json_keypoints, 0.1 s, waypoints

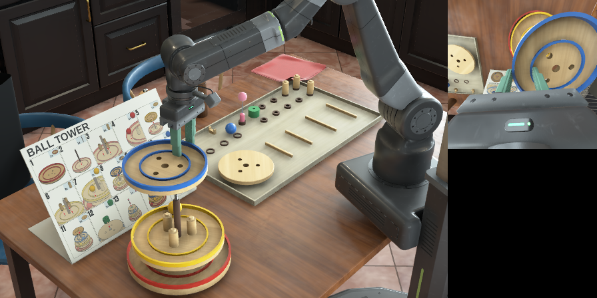R 179 555 285, -3 3 -100, -53 85 4, 42. Base. Camera -1066 1063 1152, 75 -37 -55, -44 -90 -1
{"arm": {"points": [183.1, 551.6, 404.9, 195.7, 528.5, 283.7, 162.9, 581.4, 286.2]}, "base": [0.0, 0.0, 0.000]}

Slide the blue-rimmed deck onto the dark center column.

{"arm": {"points": [182.3, 552.4, 382.6, 195.4, 537.7, 261.4, 160.0, 576.2, 264.2]}, "base": [0.0, -0.2, 0.000]}
